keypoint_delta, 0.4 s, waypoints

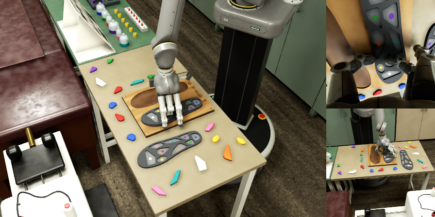R 12 965 935, 4 99 -11, 20 -12 -97, 26, tips 0 -26 159, 30 96 176, 0 23 160, -30 95 176. Base. Camera 986, 0 72 69, 100 1 0

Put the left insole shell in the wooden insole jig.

R500500501499501505500500496t500497500i500501500m500502500r500500500 B500500500
